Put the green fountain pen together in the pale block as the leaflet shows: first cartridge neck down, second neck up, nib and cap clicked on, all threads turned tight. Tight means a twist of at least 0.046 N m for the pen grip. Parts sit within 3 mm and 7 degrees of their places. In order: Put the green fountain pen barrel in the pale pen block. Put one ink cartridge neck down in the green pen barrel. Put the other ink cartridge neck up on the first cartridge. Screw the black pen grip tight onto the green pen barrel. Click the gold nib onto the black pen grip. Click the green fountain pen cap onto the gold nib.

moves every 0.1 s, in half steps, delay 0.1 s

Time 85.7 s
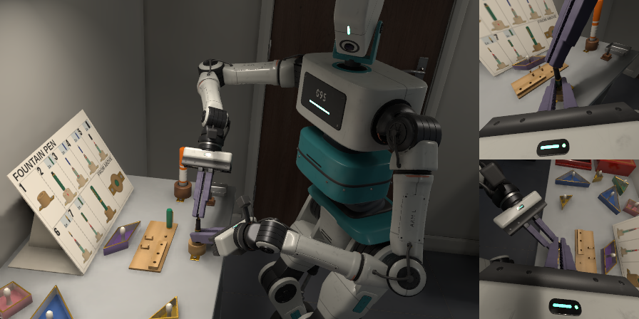C527 R489670491490576436401499515005e490609609 L488686494434547558566500575015e605665441

R501522502
R500514503
R501506504
R500498503
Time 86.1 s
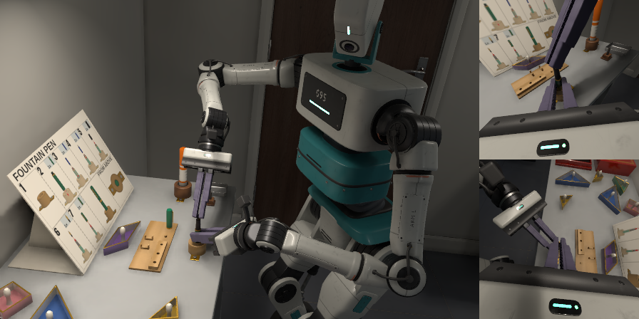C527 R489670491490576436401500515005e490610609 L488686494434547558566500575015e605665441

R501492502
hold
hold
R500494500499500498500
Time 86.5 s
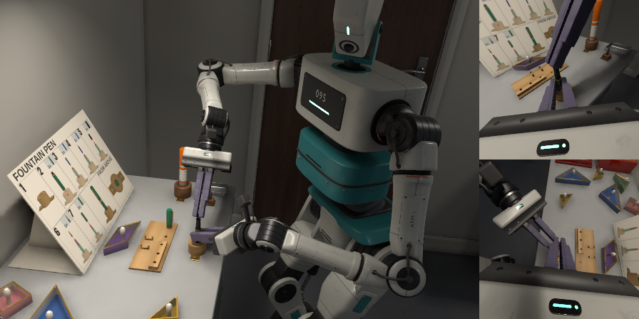C527 R489670492490578438401500515005e490609608 L488686494434547558566500575015e605665441

hold
hold
R500500500500500500500
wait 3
R500500500
hold
hold
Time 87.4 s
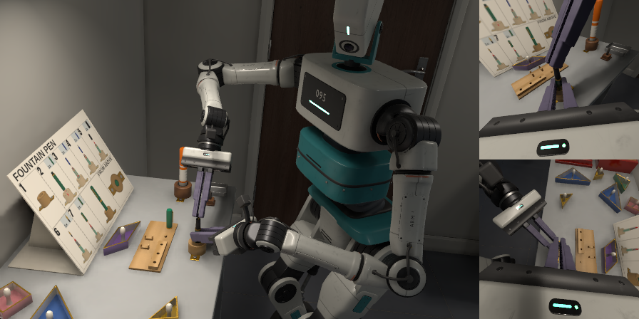C527 R489670492491578438401500515005e489609608 L488686494434547558566500575015e605665441

hold
R500498500500500500515
hold
hold
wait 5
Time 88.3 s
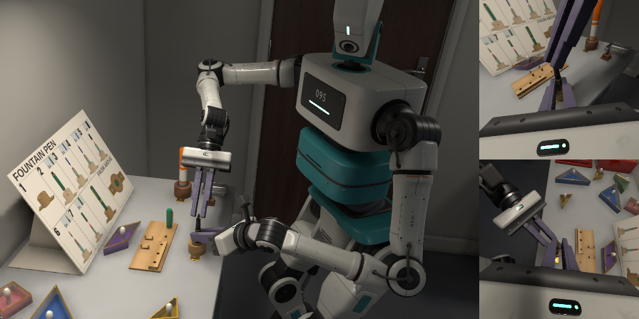C527 R489669491491577437401500515020e489609608 L488686494434547558566500575015e605665441

hold
R501496504
R503484508
R500472514500502500500
R496466522500508500512
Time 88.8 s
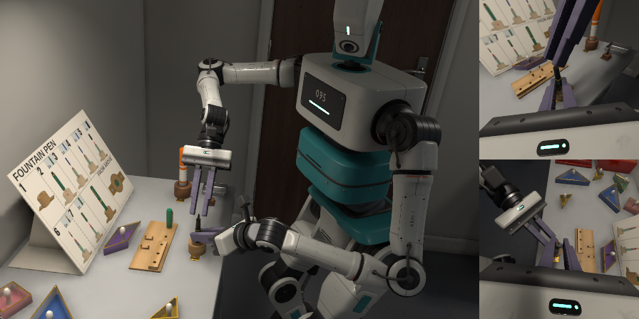C527 R489668492491578438401500515020e490608609 L488686494434547558566500575015e605665441

R485476535500522500500
R472496544502540499500
R463510552502554499500
R460514555502558499500
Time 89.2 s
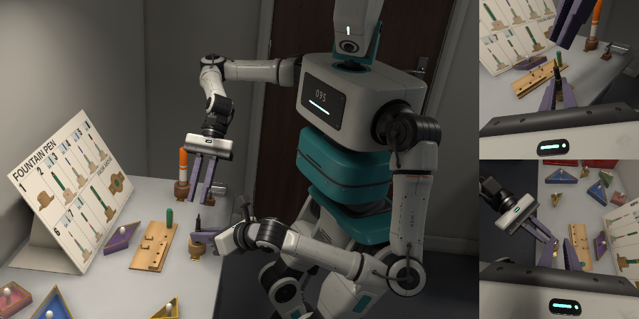C527 R487663498483578439404500527022e491607614 L488686494434547558566500575015e605665441

R461514556502560499500e502512503
R462514558502560499500e500510497
R463518552503554500500e499514491
R468528542503544500500e499518484
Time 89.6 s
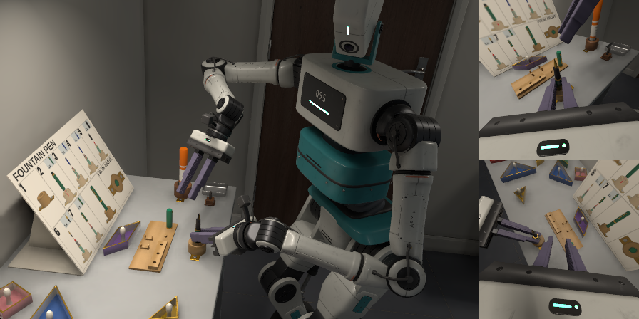C527 R478666512458579455428501569032e492610616 L488686494434547558566500575015e605665441

R476542524502530499500
R481550508502514499500
R487548499
R492534496500502500500
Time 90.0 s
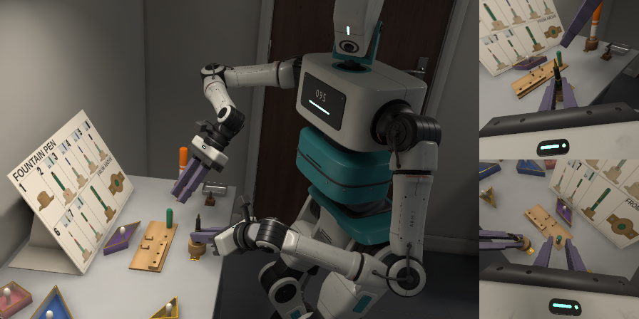C527 R472675518449579467446500584032e492614614 L488686494434547558566500575015e605665441

R496518498
R499508498
hold
hold
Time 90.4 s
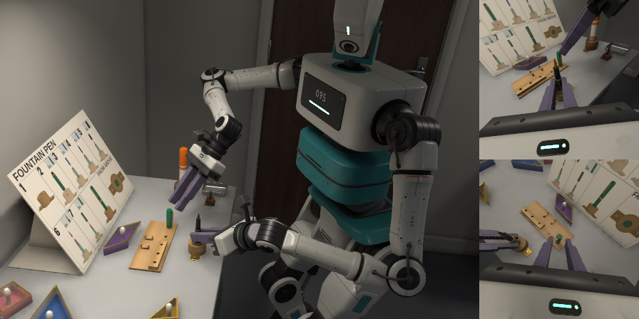C527 R471680517449579467447500585032e492617613 L488686494434547558566500575015e605665441

hold
R496506498
R491514494
R487520492
R486522490
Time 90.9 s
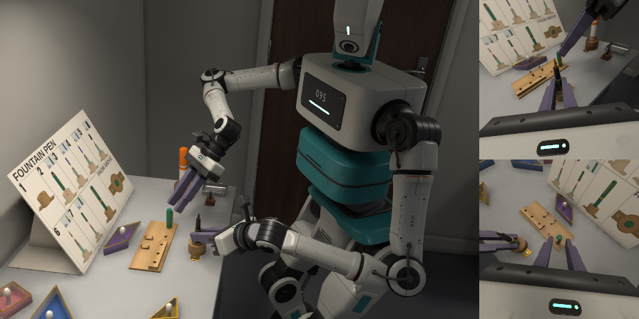C527 R470681517449579467447500585032e493618612 L488686494434547558566500575015e605665441

R488522489500498500500
R488518494
R493510497
hold
